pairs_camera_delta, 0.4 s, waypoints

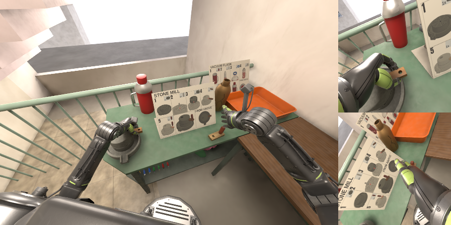R 194 14 536, -69 3 72, 72 -1 69, 30, tips 55 104 74, 26 144 97, 4 154 102, -18 145 98, -41 125 83. L -193 104 659, 32 57 76, 30 70 -65, 22, tips 16 -28 124, 24 -65 125, 8 -65 125, -10 -43 56, -22 -42 51. Base. Head 10 46. Camera 658, 0 -69 -72

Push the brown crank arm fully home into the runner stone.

R: position x=+0 y=+0 z=+0 rotation rx=-0.1 ry=+0.0 rz=+0.0 grip=+12 thumb thumb_x=-5 thumb_y=-91 thumb_z=+50 index index_x=-11 index_y=-36 index_z=+26 middle middle_x=+2 middle_y=-109 middle_z=-16 ring ring_x=+6 ring_y=-101 ring_z=-6 little little_x=+14 little_y=-73 little_z=+11 | L: position x=-2 y=-1 z=+0 rotation rx=+0.2 ry=-0.2 rz=+0.1 grip=-15 thumb thumb_x=+3 thumb_y=-40 thumb_z=-20 index index_x=-2 index_y=+16 index_z=-6 middle middle_x=-2 middle_y=+18 middle_z=-8 ring ring_x=+0 ring_y=+0 ring_z=+0 little little_x=+0 little_y=+0 little_z=+0 | base forward=+0 left=+0 turn_left=+0.0
